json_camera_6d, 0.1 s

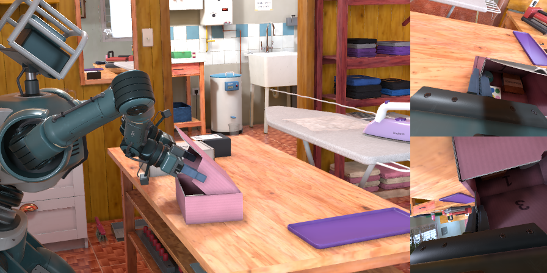R -11 112 1660, 86 46 23, -15 -20 97, 2. L -42 65 1877, 86 45 23, 15 20 -97, 2. Base. Camera 577, -3 -98 -20
{"right": {"position": [-0.011, 0.112, 1.660], "rotation": [-0.487, 0.867, 0.104, -0.148, -0.199, 0.969], "gripper": 0.002}, "left": {"position": [-0.042, 0.065, 1.877], "rotation": [0.483, -0.869, -0.105, 0.149, 0.200, -0.968], "gripper": 0.002}, "base": [0.000, 0.000, 0.000]}

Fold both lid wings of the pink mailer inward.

{"right": {"position": [-0.010, 0.112, 1.662], "rotation": [-0.491, 0.866, 0.092, -0.150, -0.189, 0.970], "gripper": 0.001}, "left": {"position": [-0.042, 0.067, 1.876], "rotation": [0.494, -0.862, -0.110, 0.140, 0.204, -0.969], "gripper": 0.040}, "base": [0.000, 0.000, 0.000]}
